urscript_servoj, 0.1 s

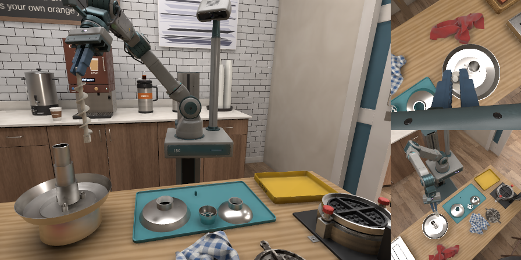R joints 87 40 91 83 128 -66 22, 567 -318 1263, 50 -19 -84, -36 -93 0, 9. Torso joints 544. Camera 1165 -52 1254, -97 7 -25, 7 100 1
servoj([1.5194, 0.7022, 1.5852, 1.4408, 2.2327, -1.1447, 0.3819])
rq_move(233)
set_torso([0.544])

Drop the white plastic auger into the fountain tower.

servoj([1.4156, 0.7519, 1.5269, 1.2374, 2.2160, -1.2274, 0.2756])
rq_move(255)
